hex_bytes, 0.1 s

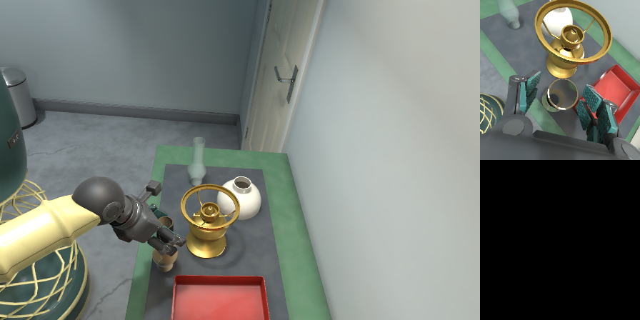R -80 663 507, 45 81 38, 63 2 -78, 76. Camera 809, 9 64 77, 99 -14 0

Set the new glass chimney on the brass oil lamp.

8188007AA80080080052E
